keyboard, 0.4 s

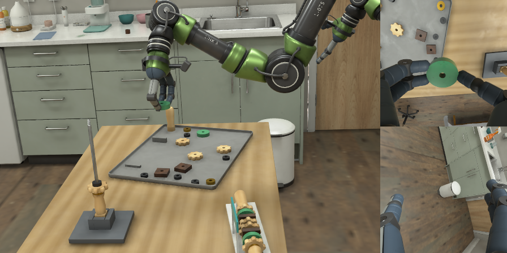R 457 434 1960, -45 54 71, 19 -72 67, 126, tips 0 -75 146, 12 74 147, -12 74 147. L -101 449 1345, 0 100 1, -28 1 -96, 37, tips 0 27 128, 12 -27 131, -12 -27 130. Base. Camera 675, -2 35 94, 100 6 0

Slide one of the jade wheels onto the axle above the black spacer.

L> a48 r40 s72 q5 x15
